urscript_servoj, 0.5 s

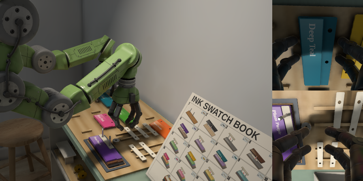R joints -16 -14 58 73 110 160 124, 455 -93 825, -1 -1 -100, 100 2 -1, 25, tips 18 -21 147, 18 20 147, -18 20 147, -18 -20 147. L joints 11 1 54 46 137 124 -54, 541 284 764, 0 0 -100, 100 0 0, 68, tips 18 42 147, 18 -42 147, -18 -42 146, -18 42 146. Torso joints 648. Base. Camera -11 -978 1368, 46 80 -38, 88 -48 5
servoj([-0.2719, -0.2469, 1.0104, 1.2658, 1.9127, 2.7868, 2.1705]) # right
rq_move(204) # right
set_thumb([0.018, -0.021, 0.147]) # right
set_index([0.018, 0.020, 0.147]) # right
set_middle([-0.018, 0.020, 0.147]) # right
set_ring([-0.018, -0.020, 0.147]) # right
servoj([0.1873, 0.0149, 0.9356, 0.7990, 2.3855, 2.1704, -0.9429]) # left
rq_move(117) # left
set_thumb([0.018, 0.042, 0.147]) # left
set_index([0.018, -0.042, 0.147]) # left
set_middle([-0.018, -0.042, 0.146]) # left
set_ring([-0.018, 0.042, 0.146]) # left
set_torso([0.648])
set_base([0.000, 0.000, 0.0000])

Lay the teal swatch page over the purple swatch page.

servoj([-0.2676, 0.0168, 0.6947, 1.2598, 2.0768, 2.5978, 2.3350]) # right
rq_move(205) # right
set_ring([-0.018, -0.020, 0.146]) # right
servoj([0.1881, 0.0111, 0.9386, 0.8011, 2.3849, 2.1728, -0.9451]) # left
rq_move(118) # left
set_ring([-0.018, 0.043, 0.146]) # left
set_base([0.000, 0.000, -0.0001])
